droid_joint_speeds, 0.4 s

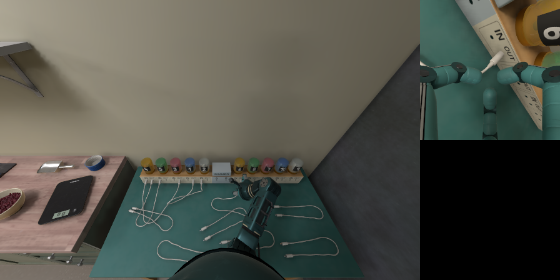R joints 17 17 92 39 -111 29, 556 -30 71, 62 16 -77, 60 -73 33, 23, tips 0 -20 136, 17 10 136, -17 10 137. Torso joints 720. Base. Head 17 43. Camera 109 24 801, 70 22 -68, 30 -96 0

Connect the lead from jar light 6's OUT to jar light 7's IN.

[-0.36, -0.29, 0.52, -0.33, 0.29, 0.79, 0.85, 0.000, 0.000, 0.000, 0.000, 0.000, 0.000, 0.000, 0.000, 0.000, 0.000, 0.000, 0.000, 0.000, 0.00, 0.00]
